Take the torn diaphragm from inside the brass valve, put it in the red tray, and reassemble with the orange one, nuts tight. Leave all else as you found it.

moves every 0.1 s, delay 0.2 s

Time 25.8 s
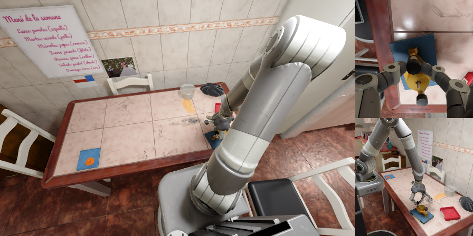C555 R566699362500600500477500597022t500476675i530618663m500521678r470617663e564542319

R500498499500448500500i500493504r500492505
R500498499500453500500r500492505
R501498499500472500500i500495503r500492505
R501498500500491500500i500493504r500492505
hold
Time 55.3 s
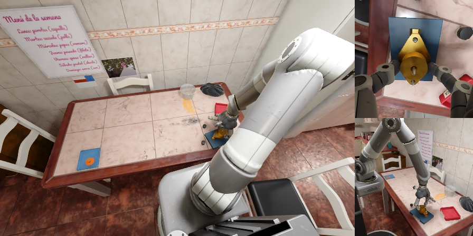C555 R578704367500600500462500593047t500464676i530622660m500534679r470621660e576548320

R500494500t500514496i500491507m500477493r500491507
R500488500i500494504r500493505
R500483500i500497502r500495504
R499479499
R496471499i500496502
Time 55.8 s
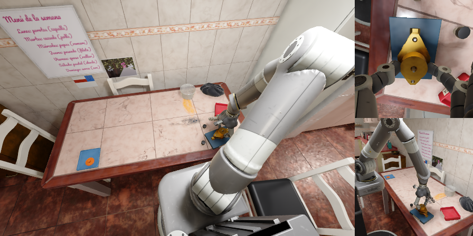C555 R577701367500600500462500592044t500465676i530609669m500533678r470611668e576546318

R488464499
R474466499e480482480
R459474498i500495503e477485486
R451486497i500494503
R448495496
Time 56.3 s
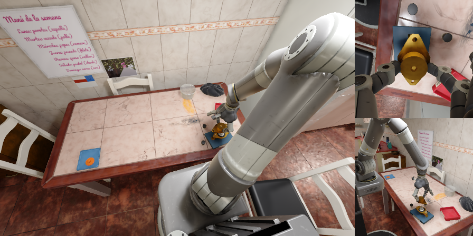C555 R569685366500600500462500593044t500465676i530605672m500533678r470606671e568537308

R447500496
R447503497i500497501
R452513497i500496501
R459526497
R474539498
